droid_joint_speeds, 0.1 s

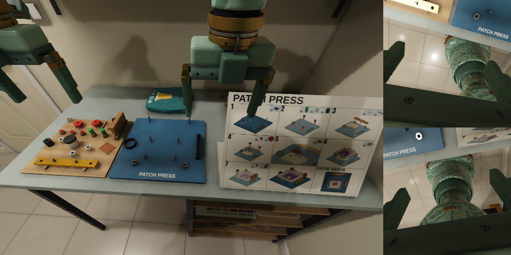R joints 133 21 -94 103 -95 112 -136, 408 -49 306, 0 0 -100, 0 -100 0, 110. L joints 150 57 -118 107 160 -121 87, 435 303 314, 0 0 -100, 0 -100 0, 110. Torso joints 271. Base. Camera 175 1 489, 71 1 -71, 2 -100 0

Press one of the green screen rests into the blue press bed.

[0.00, 0.04, 0.01, 0.04, 0.00, 0.00, 0.01, 0.00, 0.02, -0.02, 0.00, 0.02, 0.01, 0.00, 0.03, 0.00, 0.000, 0.100, 0.151, -0.31]
